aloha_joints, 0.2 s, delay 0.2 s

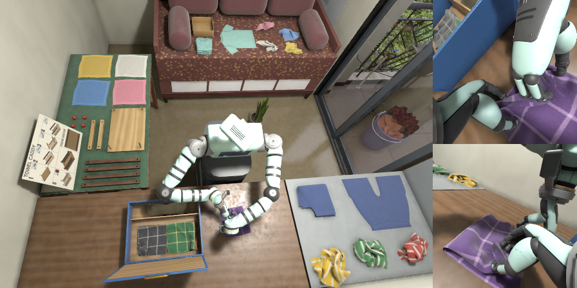R joints 71 57 -79 130 40 -67 126, 443 -39 33, -3 46 -89, 99 13 3, 29, tips 13 18 105, 18 60 105, 3 60 105. L joints 97 13 -81 58 116 -90 2, 534 -56 28, -2 53 -84, -2 84 54, 29, tips 13 -18 105, 17 -60 105, 3 -60 105. Torso joints 164. Base. Camera 715 -296 1580, -44 13 -89, 10 99 9
[1.701, 0.231, -1.421, 1.006, 2.033, -1.566, 0.033, 0.36, 0.013, -0.018, 0.105, 0.017, -0.060, 0.105, 0.003, -0.060, 0.105, 1.233, 0.992, -1.374, 2.270, 0.700, -1.170, 2.202, 0.36, 0.013, 0.018, 0.105, 0.018, 0.060, 0.105, 0.003, 0.060, 0.105, 0.164, 0.000, 0.000, 0.000]

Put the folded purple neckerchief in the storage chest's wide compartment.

[1.691, 0.217, -1.393, 0.982, 2.017, -1.523, -0.003, 0.36, 0.013, -0.018, 0.104, 0.017, -0.060, 0.105, 0.003, -0.061, 0.105, 1.243, 1.042, -1.390, 2.286, 0.690, -1.127, 2.194, 0.37, 0.013, 0.017, 0.104, 0.018, 0.060, 0.105, 0.003, 0.060, 0.105, 0.164, 0.000, 0.000, 0.000]
